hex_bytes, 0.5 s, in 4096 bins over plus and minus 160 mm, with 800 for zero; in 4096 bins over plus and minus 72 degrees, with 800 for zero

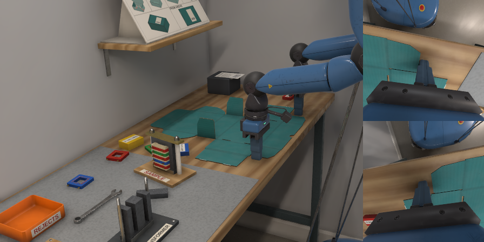R 402 583 1544, 0 100 0, -52 0 -86, 0. L 188 583 1195, 0 100 0, -52 0 -85, 0. Base. Camera 595, -2 36 93, 100 7 0

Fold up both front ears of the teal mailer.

7E28A081A800800800FEC7EA7BE8187F47F9800FFF800800800
